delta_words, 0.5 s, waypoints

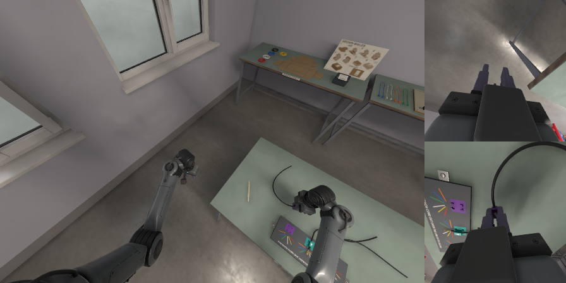R 439 798 158, 0 100 0, 28 0 96, 12. L -126 799 330, 0 100 0, 95 0 -32, 30. Base. Camera 866, 0 81 59, 100 0 0

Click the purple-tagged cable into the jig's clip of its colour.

R left 15 down 1 near 35 cw 42 close 12 L right 0 B500500500
